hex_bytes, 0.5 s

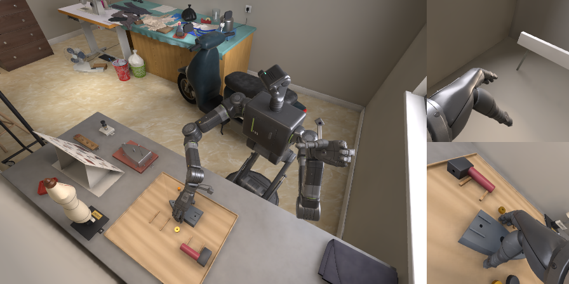R -103 1064 470, 0 100 0, -52 0 -86, 96, tips 15 -12 123, 21 107 124, 4 106 125, -12 107 121, -28 105 102. L 305 425 378, -81 -44 -39, -59 59 56, 96, tips 15 12 123, 21 -106 124, 4 -106 125, -13 -107 122, -28 -104 102. Base. Camera 1088, 2 74 67, 100 -3 0

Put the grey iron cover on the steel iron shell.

812801812800800800000800800800800800800800800800800800800800800800800800800800800800000800800800800800800800800800800800800800800800800800800
